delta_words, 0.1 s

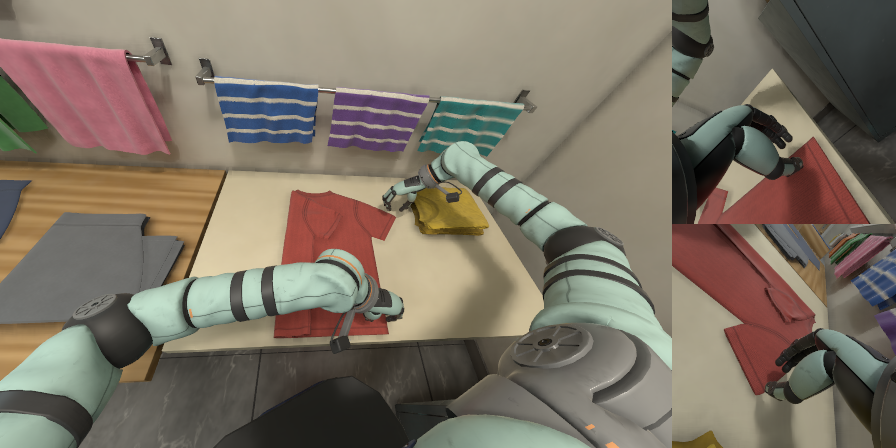R 228 473 453, 0 100 0, -99 0 10, 23, tips 12 21 104, 18 57 105, 4 57 105. L 141 474 138, 8 100 0, -99 8 -11, 23, tips 13 -21 104, 18 -57 105, 3 -57 105. Base. Head -26 39. Camera 1265, 8 78 62, 99 -10 0

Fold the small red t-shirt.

R left 2 down 7 near 2 ccw 3 open 9t500495500i500504500m500505500 L right 8 down 6 cw 1 tipleft 2 open 9t500504500i500496500m500496500 B500500500
